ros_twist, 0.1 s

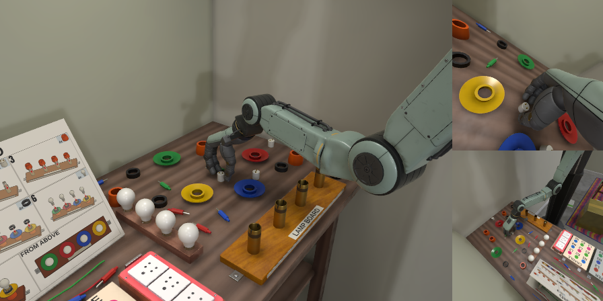R 609 -354 879, 0 0 -100, 86 -52 0, 33, tips 19 30 149, 31 82 150, 8 82 150, -13 48 79. Base. Camera 304 496 1447, 28 -83 -48, -94 -33 1

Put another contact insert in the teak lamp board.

twist: {linear: {x: 0.000, y: -0.001, z: -0.005}, angular: {x: 0.00, y: 0.00, z: 0.00}}
gripper: {position: 0.023}
thumb: {thumb_x: 0.000, thumb_y: 0.018, thumb_z: 0.000}
index: {index_x: 0.000, index_y: -0.015, index_z: 0.000}
middle: {middle_x: 0.000, middle_y: -0.017, middle_z: 0.000}
ring: {ring_x: 0.000, ring_y: 0.000, ring_z: 0.000}
cmd_vel: {linear: {x: 0.000, y: 0.000}, angular: {z: 0.00}}
